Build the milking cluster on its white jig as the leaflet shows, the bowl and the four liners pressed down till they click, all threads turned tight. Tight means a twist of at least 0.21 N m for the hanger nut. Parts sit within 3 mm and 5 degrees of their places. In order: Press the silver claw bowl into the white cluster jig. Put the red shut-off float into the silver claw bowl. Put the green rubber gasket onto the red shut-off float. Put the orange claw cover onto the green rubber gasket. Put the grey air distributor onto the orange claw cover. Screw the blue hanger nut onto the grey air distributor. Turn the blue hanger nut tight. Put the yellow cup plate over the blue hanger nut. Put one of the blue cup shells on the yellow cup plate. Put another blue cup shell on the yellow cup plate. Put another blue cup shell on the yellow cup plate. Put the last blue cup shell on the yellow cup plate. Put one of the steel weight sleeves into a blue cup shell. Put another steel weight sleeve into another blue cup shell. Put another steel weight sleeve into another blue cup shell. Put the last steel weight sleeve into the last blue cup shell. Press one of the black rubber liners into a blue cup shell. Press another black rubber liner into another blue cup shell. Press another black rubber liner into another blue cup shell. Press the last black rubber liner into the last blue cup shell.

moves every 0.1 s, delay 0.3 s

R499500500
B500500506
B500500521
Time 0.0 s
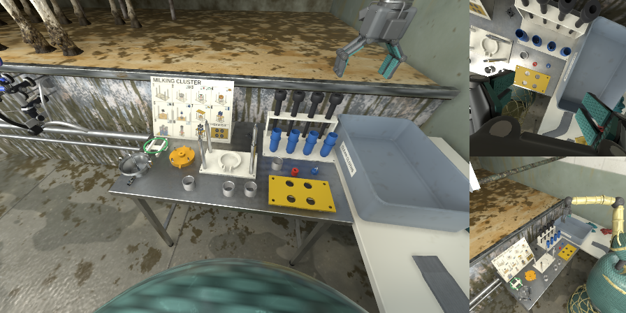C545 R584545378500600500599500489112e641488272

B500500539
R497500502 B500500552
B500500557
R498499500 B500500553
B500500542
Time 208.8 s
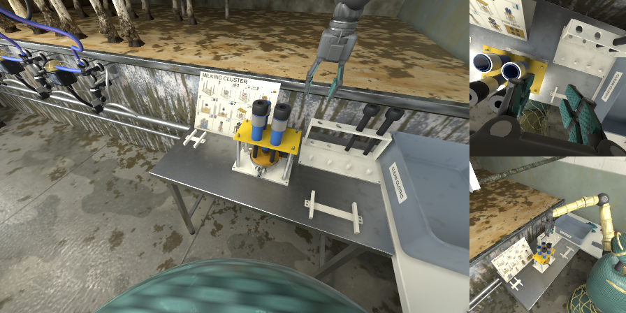C545 R569559388499600500593501464059e616472281

R551516517e518518506
R551516517e517518508
R551516518e516519509
R550516518e515519510
R550515518e514520510
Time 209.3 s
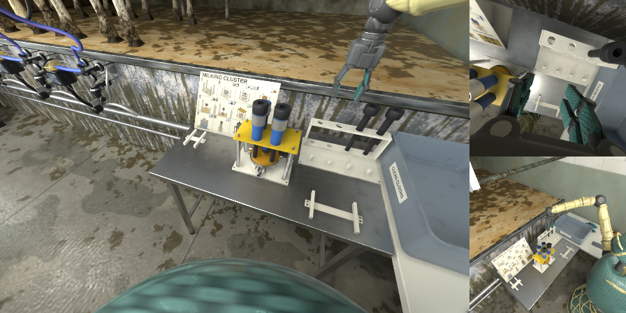C545 R597567397499600500593500464059e627481284

R550515517e513520511
R547514516e511519511
R535511513e507514509
R523507508e504510507
R511502504e502505503
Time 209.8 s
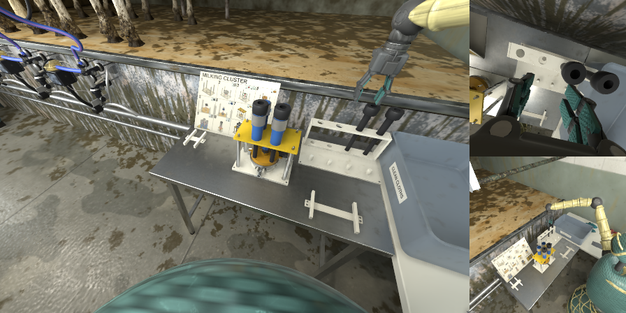C545 R624576406499600500593501463059e635492290

R503500501e501502502
hold
R499500500
hold
hold
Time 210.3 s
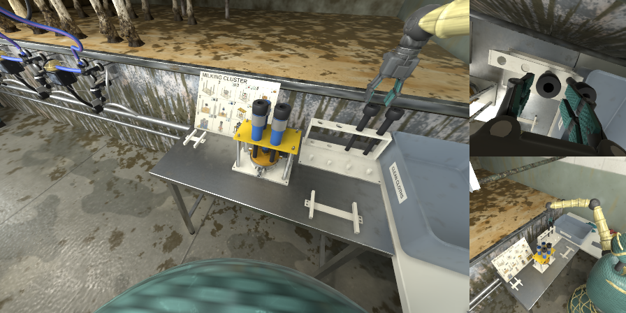C545 R633579409500600500593500463059e636495291

R499499500
hold
R499499500
R499498500
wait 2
R499500500
hold
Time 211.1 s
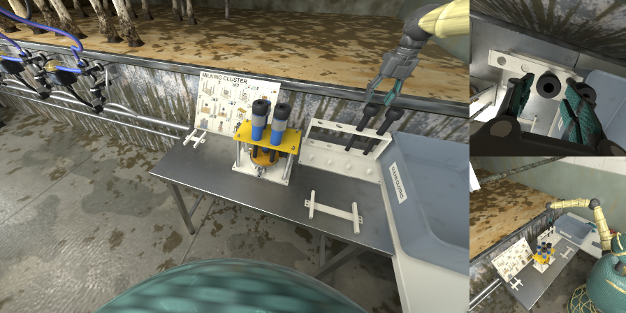C545 R633578409500600500593500463059e636495291

R499503500
R500509499
R501515499
R501520499
R500520499
R499516500
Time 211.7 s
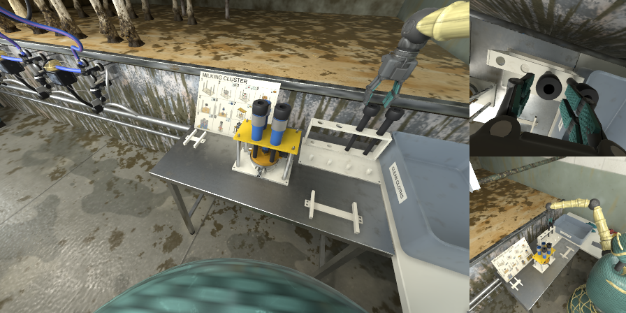C545 R634582409500600500593500464059e636496292

R499510500
hold
hold
R499499499
hold
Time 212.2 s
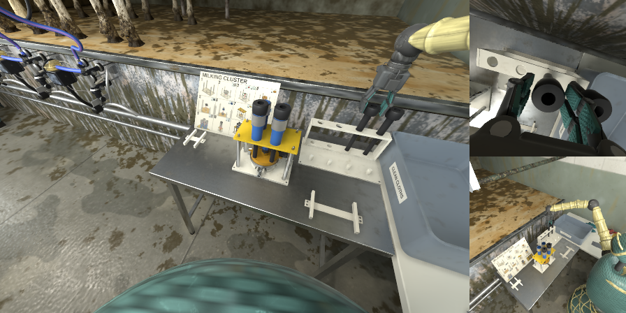C545 R634589409500600500593500463059e637498293

R499500500500500500467
hold
hold
hold
R500494500e502501499
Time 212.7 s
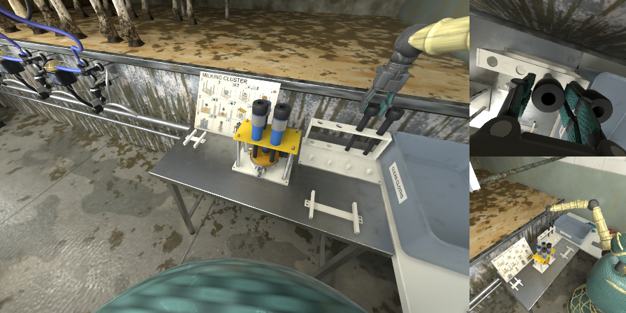C545 R634589409500600500593500463047e637498293

R500485500e500497497
R500474500e498493495
R498467499e496491495
R498460500e494489495
R499453500500500500490e492487494
